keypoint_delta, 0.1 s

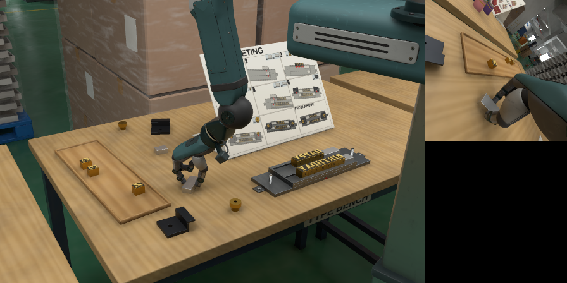R -47 580 991, 5 98 18, -96 0 29, 11, tips 15 28 124, 15 65 126, 6 43 70. Base. Camera 1450, 1 43 90, 100 -1 0

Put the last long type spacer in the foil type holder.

R501487500490500503511500497t500506499i501495499m500500498
